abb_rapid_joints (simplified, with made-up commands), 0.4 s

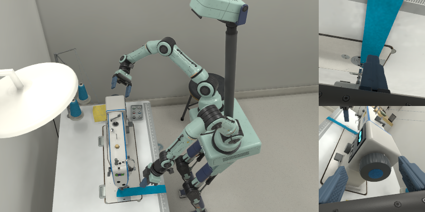R joints 33 33 -2 79 61 90 3, 427 -285 206, 31 93 -21, 70 -8 71, 94. L joints -1 19 -15 120 -27 1 2, 409 264 60, 50 -5 -87, 11 99 0, 0. Torso joints 284. Camera 573 1175 1520, -18 -69 -70, -97 24 2
T_ROB_R: MoveAbsJ [32.6,32.5,-2.1,79.4,60.8,89.7,3.2], v10, fine, tool0;
T_ROB_R: g_MoveTo 94.0;
T_ROB_L: MoveAbsJ [-0.9,19.2,-15.0,120.2,-27.2,0.8,2.2], v10, fine, tool0;
T_ROB_L: g_MoveTo 0.0;
Set_torso [284.5];

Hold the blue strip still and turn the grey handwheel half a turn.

T_ROB_R: MoveAbsJ [31.8,44.2,0.8,65.9,61.4,96.9,6.6], v150, fine, tool0;
T_ROB_L: MoveAbsJ [-0.1,24.8,-14.6,116.4,-26.7,-1.1,2.6], v80, fine, tool0;
